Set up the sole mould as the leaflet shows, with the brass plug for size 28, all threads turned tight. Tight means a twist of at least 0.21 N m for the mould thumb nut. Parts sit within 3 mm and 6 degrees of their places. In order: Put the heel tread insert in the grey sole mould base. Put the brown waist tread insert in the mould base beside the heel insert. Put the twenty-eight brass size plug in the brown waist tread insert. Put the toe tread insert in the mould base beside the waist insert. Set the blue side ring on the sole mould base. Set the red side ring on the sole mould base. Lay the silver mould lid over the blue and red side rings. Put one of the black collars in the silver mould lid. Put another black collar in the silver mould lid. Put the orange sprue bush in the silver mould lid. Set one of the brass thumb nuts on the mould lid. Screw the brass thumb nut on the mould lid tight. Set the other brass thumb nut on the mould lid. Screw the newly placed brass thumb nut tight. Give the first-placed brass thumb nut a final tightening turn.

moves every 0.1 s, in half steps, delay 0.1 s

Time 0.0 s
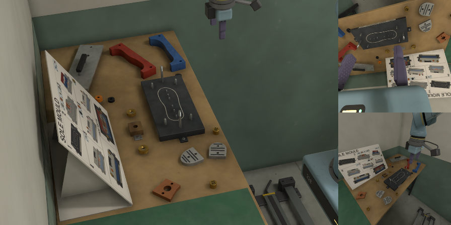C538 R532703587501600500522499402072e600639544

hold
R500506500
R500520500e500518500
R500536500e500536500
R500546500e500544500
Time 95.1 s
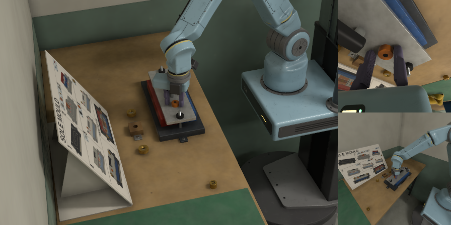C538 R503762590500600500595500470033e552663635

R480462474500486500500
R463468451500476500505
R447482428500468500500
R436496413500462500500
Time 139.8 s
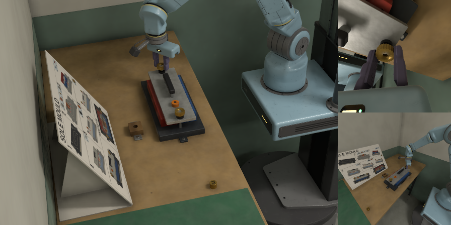C538 R486759640500600500414500550029e554662635

R499500481501380502500
R503498482502380501500
R507500483502384499500
R512500485500382500500
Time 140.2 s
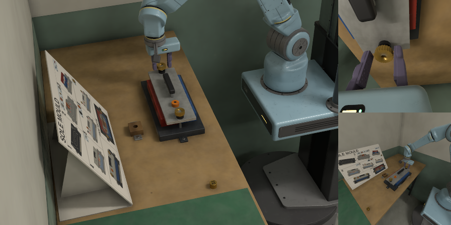C538 R485759636500600500407500463038e553661641

R513500489500384500500
R514500493502388501500
R516500494502388501500
R519500499502388501500
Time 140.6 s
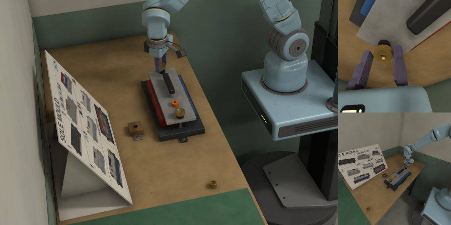C538 R488759633500600500470500405038e553660646

R518500503502390501500
R515500506502392501500
R512500509500394500500
R511500511501396498500
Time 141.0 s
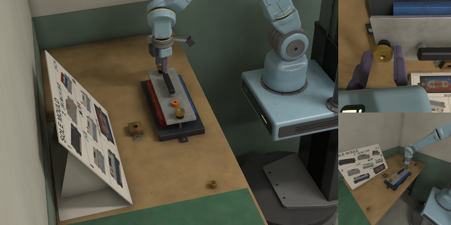C538 R491758634499600500550500414038e555658651

R511500513502398501500
R507500514502396501500
R504500516500398500500
R500502516500398500500
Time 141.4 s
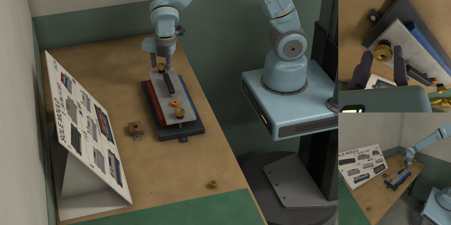C538 R493758636500600500597500475038e555657657

R498500516502398501500
R494500513502404501500
R490500508500416500487
R493500502500466500500
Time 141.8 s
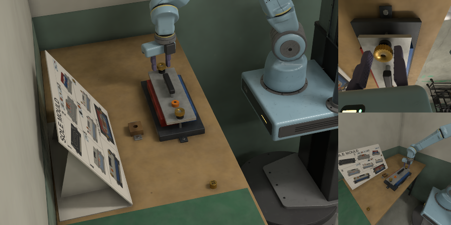C538 R493758640500600500587500549038e555658662

R499500496500534500500
R503500488498578499500
R506500487498596499495
R502500486500604500500
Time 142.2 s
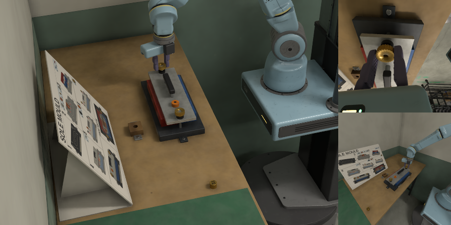C538 R492759639500600500592500539028e554658661

R500500485500606500500
R497500487498604499500
R495498488498604499500
R493498488498606499500
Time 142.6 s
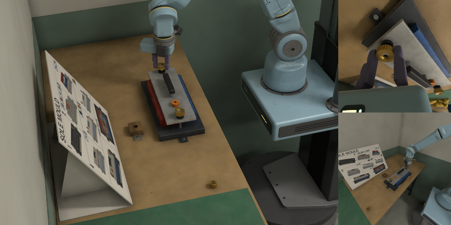C538 R492759636500600500593500463028e555658656

R490498489498608501500
R489498493498608501500
R487498494498608499500
R486498496498612499500
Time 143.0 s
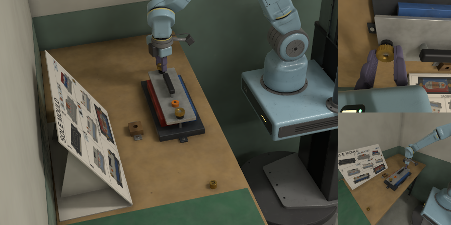C538 R490759634500600500537500407028e554658651

R487498501498612499500
R487500503498612499500
R488500507498614499500
R489500510498616499500
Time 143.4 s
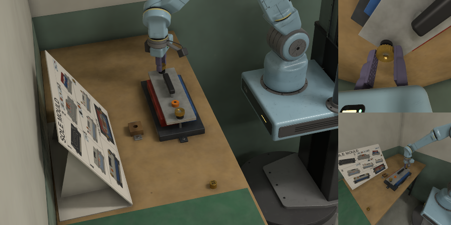C538 R487759634500600500454500411028e553660646

R493500511498616499500
R494500513498618499500
R498500514498618499500
R503500513500618500500
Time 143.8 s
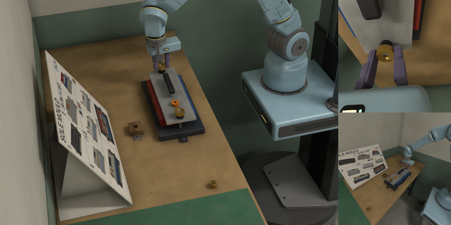C538 R486759637500600500402500480028e553661641

R505500514500618500500
R507500512498616499500
R510500509498610499500
R511498507498596499500
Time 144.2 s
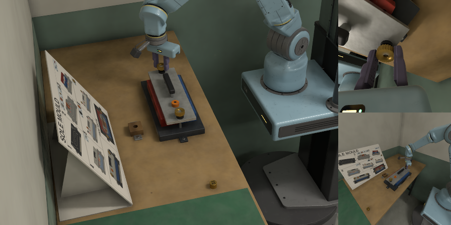C538 R486759640500600500423500563028e554662634

R507498504498568499500
R504498501500530500500
hold
hold
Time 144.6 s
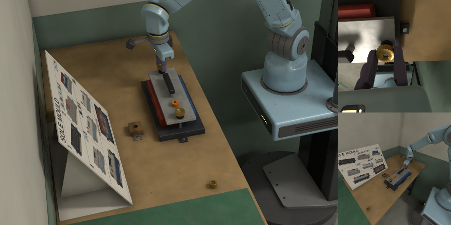C538 R488759641500600500463500593028e555663630

hold
hold
R496498501500466500510
R490498499500428500500
R486498496500404500500
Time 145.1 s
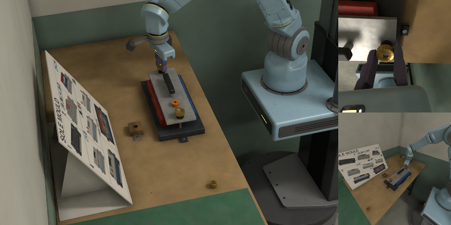C538 R487759641500600500447500585031e555662631

R489500489502390501500
R490500485502382501500
R494500482502382501500
R500500484502384501500
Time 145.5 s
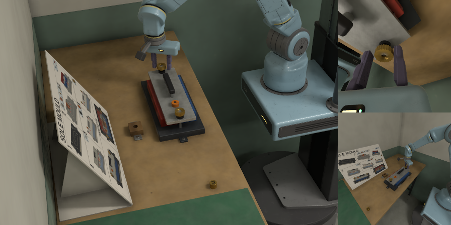C538 R485759638500600500402500517038e553662637

R505500483500382500500
R507500483500382500500
R510500484502382501500
R514500487502386501500
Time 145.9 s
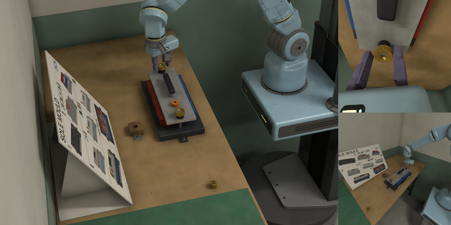C538 R486759634500600500425499434038e552660643

R515502491502388501500
R518500496502388501500
R519500499502388501500
R516500502502390501500
